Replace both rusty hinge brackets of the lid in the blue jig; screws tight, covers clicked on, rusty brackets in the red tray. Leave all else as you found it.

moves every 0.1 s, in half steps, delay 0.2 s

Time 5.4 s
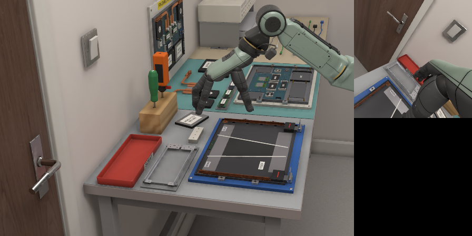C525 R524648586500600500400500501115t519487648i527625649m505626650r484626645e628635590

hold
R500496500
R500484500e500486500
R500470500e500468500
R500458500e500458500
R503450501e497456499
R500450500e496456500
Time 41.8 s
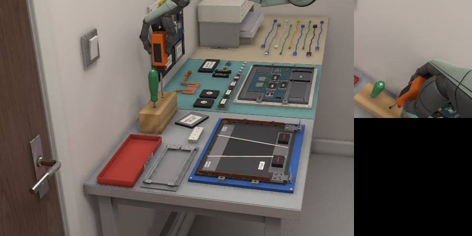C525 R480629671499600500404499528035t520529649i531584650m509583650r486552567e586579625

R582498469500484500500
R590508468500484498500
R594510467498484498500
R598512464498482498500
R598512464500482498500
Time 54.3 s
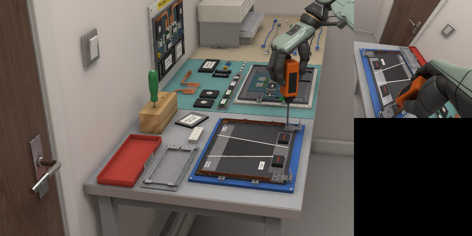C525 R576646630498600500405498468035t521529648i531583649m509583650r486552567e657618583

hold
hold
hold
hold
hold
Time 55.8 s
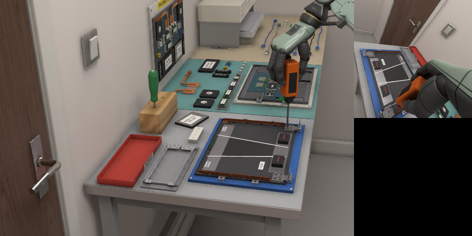C525 R576646629499600500405499468035t521529648i531583649m509583650r486552567e657618583

R500492500
R500490500
R502482500
R500476500
R500478500
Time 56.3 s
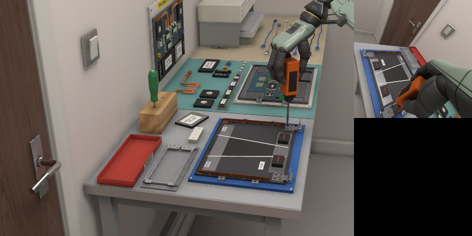C525 R577643629499600500405499467035t521529648i531583649m509583650r486552567e657618584

R500484500
hold
R500496500
hold
hold
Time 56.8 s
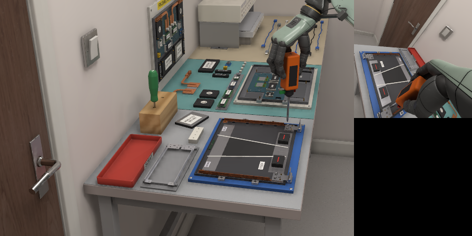C525 R576640629499600500405499468035t521529648i531583649m509583650r486552567e656618585

R496498490
R493498479
R486496464
R477494447
R471494430
R466494416
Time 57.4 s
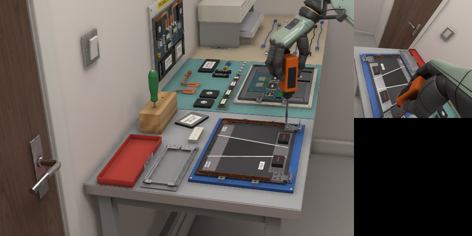C525 R573640622499600500405499468035t521529648i531583649m509583650r486552567e658618583

R466494410
R465494406
R469496406
R473496405
R476498402
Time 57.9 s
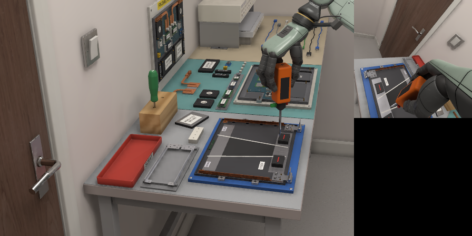C525 R564639597499600500405500468035t521529648i531583649m509583650r486552567e663617582

R480500402
R485500403
R487502407
R489502419
R492504435
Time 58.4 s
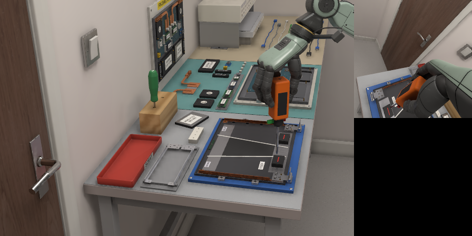C525 R559639571499600500405499468035t521529648i531583649m509583650r486552567e665617585

R493508459
R497514482
R499510496
hold
R500498500
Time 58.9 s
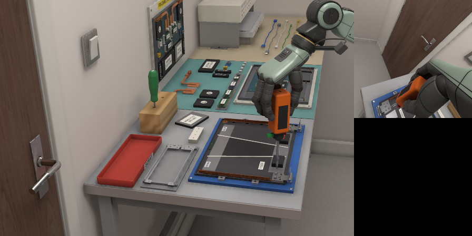C525 R557642561499600500405499468035t521529648i531583649m509583650r486552567e664617586

hold
hold
R500502500
R498508502500500502500
R500512502
R500512500
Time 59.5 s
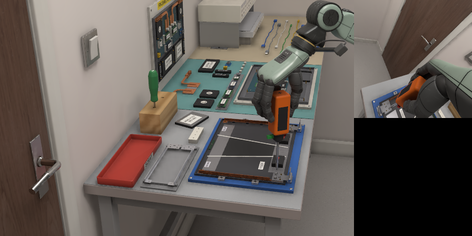C525 R557643561498600500405498468035t521529648i531583649m509583650r486552567e665617586

R500510500
R500510500
R502512500
R502516500
R500518500
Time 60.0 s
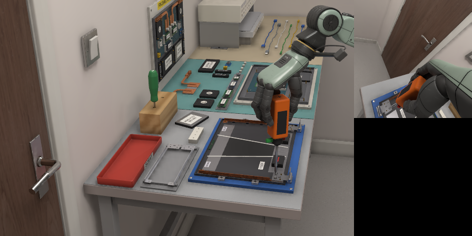C525 R557645561497600500405497468035t521529648i531583649m509583650r486552567e666617587

R500518500
hold
hold
hold
hold
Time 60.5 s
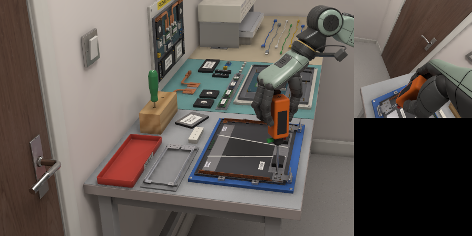C525 R557645561498600500405498468035t521529648i531583649m509583650r486552567e665617587

hold
hold
hold
hold
hold
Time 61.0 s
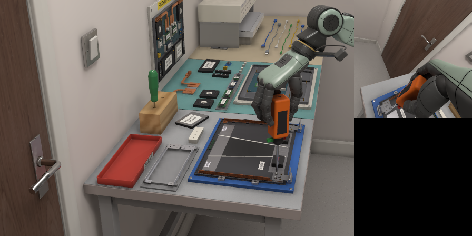C525 R557645561497600500405497468035t521529648i531583649m509583650r486552567e665617586

hold
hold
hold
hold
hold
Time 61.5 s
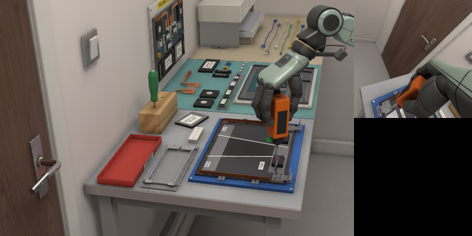C525 R557645561497600500405497468035t521529648i531583649m509583650r486552567e665617587

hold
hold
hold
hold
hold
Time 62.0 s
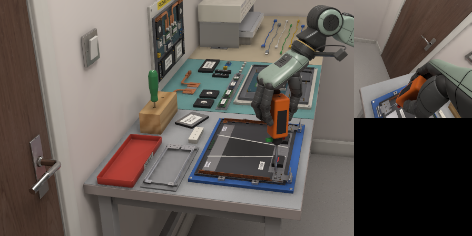C525 R557645561497600500405497468035t521529648i531583649m509583650r486552567e666617587

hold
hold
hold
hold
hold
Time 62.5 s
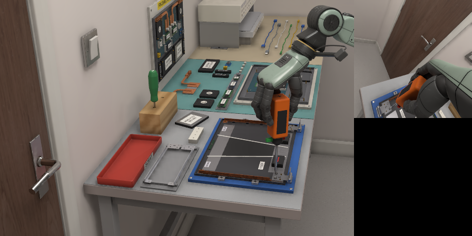C525 R557645561497600499405497468035t521529648i531583649m509583650r486552567e666617587

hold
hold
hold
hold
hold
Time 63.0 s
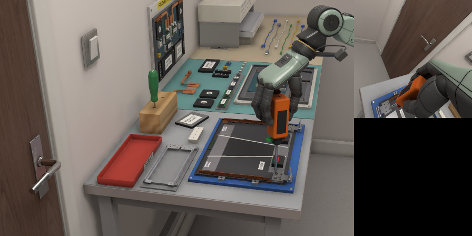C525 R557645561497600499405497468035t521529648i531583649m509583650r486552567e666617587

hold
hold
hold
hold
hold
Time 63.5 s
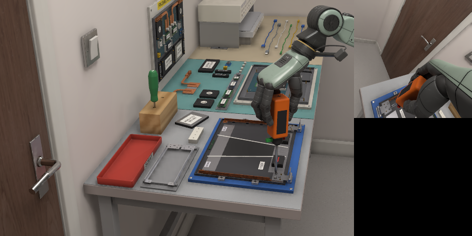C525 R557645561497600499405497468035t521529648i531583649m509583650r486552567e666617587

R502514502
R502510502
R500504500
R502500500
R502500500
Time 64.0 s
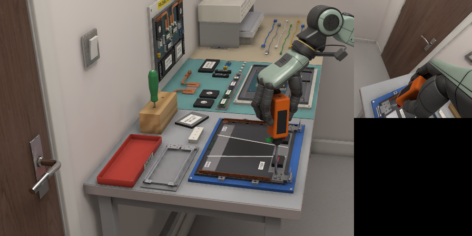C525 R557645561497600500405497468035t521529648i531583649m509583650r486552567e666617587

hold
hold
hold
R500496500
R500494500
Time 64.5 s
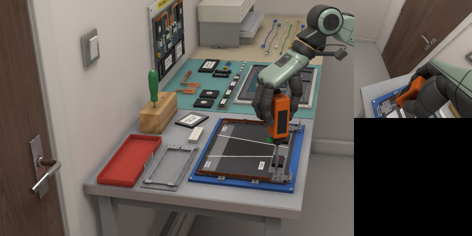C525 R557645561498600500405498468035t521529648i531583649m509583650r486552567e666617587

R500488500
R500486498
R496488488
R493490479
R492494477
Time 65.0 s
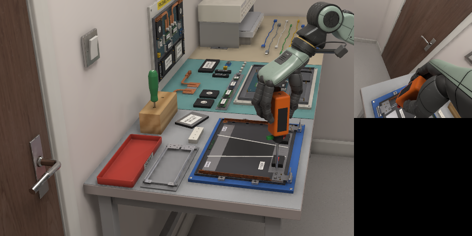C525 R557643560498600500405498468035t521529648i531583649m509583650r486552567e664617586

R495498481
R498498488
hold
hold
hold
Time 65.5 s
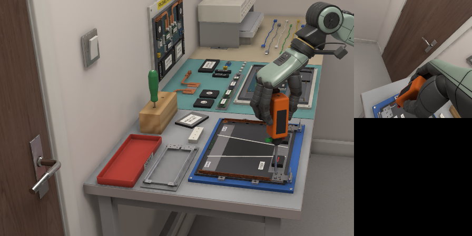C525 R556642556498600500405498468035t521529648i531583650m509583650r486552567e662618587

R500506502
R502512502
R502512502
R500510500
R500510500
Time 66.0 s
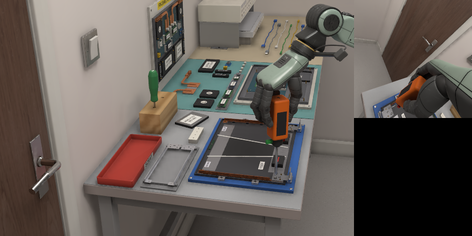C525 R556644556498600500405498468035t521529648i531583650m509583650r486552567e663617587

R500512500
R500512500
R502514500
hold
R500514500
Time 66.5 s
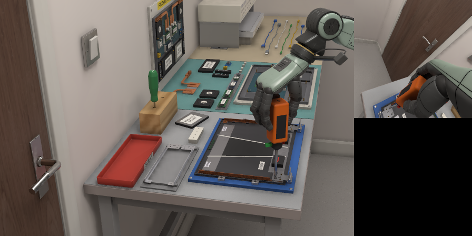C525 R556646556497600500405497468035t521529648i531583649m509583650r486552567e664617587

hold
hold
hold
hold
hold
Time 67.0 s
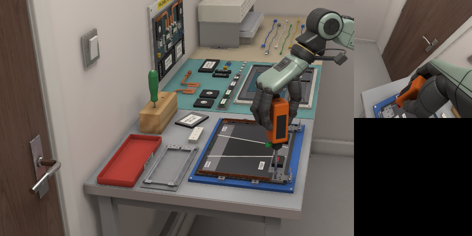C525 R556646556497600500405497468035t521529648i531583649m509583650r486552567e664617587

hold
hold
hold
hold
hold
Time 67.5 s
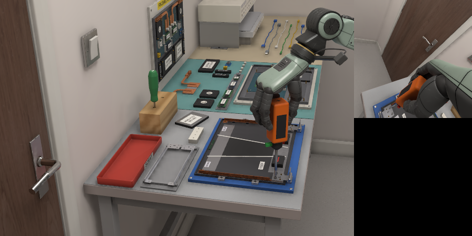C525 R556646556497600500405497468035t521529648i531583649m509583650r486552567e664617587

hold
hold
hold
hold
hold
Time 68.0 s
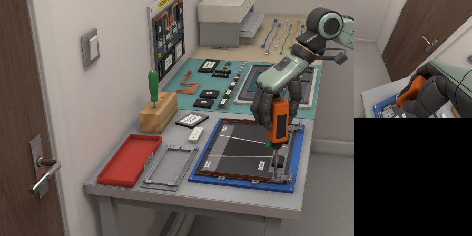C525 R556646556497600500405497468035t521529648i531583649m509583650r486552567e664617587

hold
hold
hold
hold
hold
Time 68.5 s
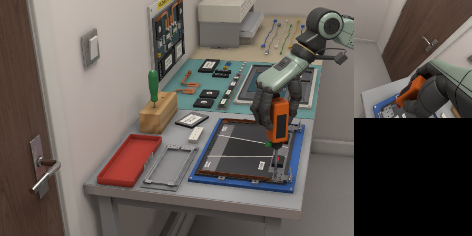C525 R556646556497600500405497468035t521529648i531583649m509583650r486552567e663617587

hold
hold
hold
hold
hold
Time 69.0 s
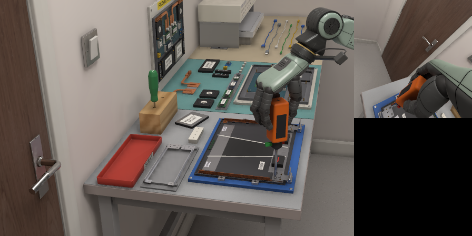C525 R556646556497600500405497468035t521529648i531583649m509583650r486552567e663617587

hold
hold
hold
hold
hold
